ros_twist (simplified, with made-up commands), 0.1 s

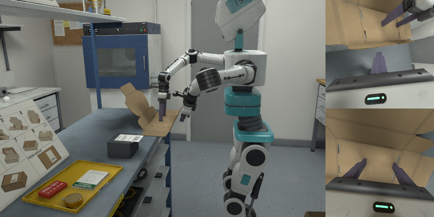R 519 -53 896, 7 0 -100, 2 -100 0, 100. L 374 83 927, 29 -58 -76, -7 -81 59, 0. Base. Camera 190 1562 1400, 19 -95 -26, -98 -19 -3

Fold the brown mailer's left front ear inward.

right_twist: {linear: {x: 0.000, y: 0.000, z: 0.000}, angular: {x: 0.00, y: 0.00, z: 0.00}}
right_gripper: {position: 0.100}
left_twist: {linear: {x: -0.023, y: 0.077, z: 0.001}, angular: {x: 0.17, y: 0.11, z: -0.02}}
left_gripper: {position: 0.000}
cmd_vel: {linear: {x: 0.000, y: 0.000}, angular: {z: 0.00}}
